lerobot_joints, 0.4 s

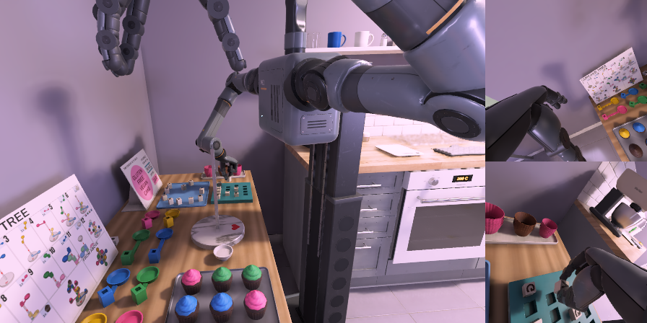R joints 23 93 -73 112 -107 78 3, 201 -426 77, 0 0 -100, -87 -50 0, 6, tips 16 31 123, 25 61 124, 6 45 64, -14 42 56. L joints -23 81 67 122 95 -97 20, 391 464 571, 0 0 -100, -100 0 0, 96, tips 17 13 122, 29 -106 123, 6 -107 125, -18 -107 121. Torso joints 790. Base. Camera 395 752 549, -21 -93 -31, -97 23 -3
{"right_j1.pos": 22.6, "right_j2.pos": 93.4, "right_j3.pos": -73.5, "right_j4.pos": 112.1, "right_j5.pos": -107.2, "right_j6.pos": 78.0, "right_j7.pos": 3.0, "right_grip.pos": 6, "right_thumb_x.pos": 16.2, "right_thumb_y.pos": 30.5, "right_thumb_z.pos": 123.1, "right_index_x.pos": 24.8, "right_index_y.pos": 60.9, "right_index_z.pos": 124.4, "right_middle_x.pos": 5.6, "right_middle_y.pos": 45.0, "right_middle_z.pos": 63.7, "right_ring_x.pos": -13.5, "right_ring_y.pos": 42.3, "right_ring_z.pos": 56.5, "left_j1.pos": -22.8, "left_j2.pos": 81.3, "left_j3.pos": 66.5, "left_j4.pos": 121.8, "left_j5.pos": 94.7, "left_j6.pos": -96.8, "left_j7.pos": 20.2, "left_grip.pos": 100, "left_thumb_x.pos": 16.9, "left_thumb_y.pos": 12.7, "left_thumb_z.pos": 121.9, "left_index_x.pos": 29.1, "left_index_y.pos": -106.0, "left_index_z.pos": 123.5, "left_middle_x.pos": 5.6, "left_middle_y.pos": -106.9, "left_middle_z.pos": 124.6, "left_ring_x.pos": -18.0, "left_ring_y.pos": -107.0, "left_ring_z.pos": 121.0, "t1.pos": 789.9, "forward.pos": 0.0, "left.pos": 0.0, "turn_left.pos": 0.0}

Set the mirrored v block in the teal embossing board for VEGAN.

{"right_j1.pos": 20.0, "right_j2.pos": 95.8, "right_j3.pos": -77.3, "right_j4.pos": 124.0, "right_j5.pos": -128.8, "right_j6.pos": 77.4, "right_j7.pos": -3.5, "right_grip.pos": 0, "right_thumb_x.pos": 17.8, "right_thumb_y.pos": 40.2, "right_thumb_z.pos": 120.3, "right_index_x.pos": 23.8, "right_index_y.pos": 51.6, "right_index_z.pos": 120.7, "right_middle_x.pos": 5.6, "right_middle_y.pos": 45.1, "right_middle_z.pos": 63.7, "right_ring_x.pos": -13.3, "right_ring_y.pos": 41.5, "right_ring_z.pos": 56.9, "left_j1.pos": -22.8, "left_j2.pos": 81.4, "left_j3.pos": 66.4, "left_j4.pos": 121.8, "left_j5.pos": 94.7, "left_j6.pos": -96.7, "left_j7.pos": 20.2, "left_grip.pos": 100, "left_thumb_x.pos": 16.9, "left_thumb_y.pos": 12.7, "left_thumb_z.pos": 121.9, "left_index_x.pos": 29.1, "left_index_y.pos": -106.0, "left_index_z.pos": 123.5, "left_middle_x.pos": 5.6, "left_middle_y.pos": -106.9, "left_middle_z.pos": 124.6, "left_ring_x.pos": -18.0, "left_ring_y.pos": -107.0, "left_ring_z.pos": 121.0, "t1.pos": 789.9, "forward.pos": 0.0, "left.pos": -0.1, "turn_left.pos": 0.0}
